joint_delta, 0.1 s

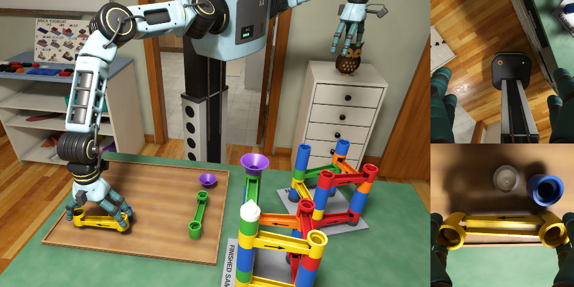R joints 49 102 -112 66 -43 41 88, 131 -709 64, 0 0 -100, 86 52 0, 112, tips 19 -73 126, 19 74 126, -19 74 126, -19 -75 125. L joints 111 36 -91 105 -71 97 -20, 424 100 395, 0 0 -100, 0 -100 0, 112, tips 19 66 131, 19 -66 131, -19 -66 131, -19 66 131. Torso joints 779. Base. Camera 714 -936 661, -53 65 -55, 77 64 1

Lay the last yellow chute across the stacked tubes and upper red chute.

R468600618643365533569500t500503501i500492503m500494503r500509504 L499501499501499499500500 T501 B500500500
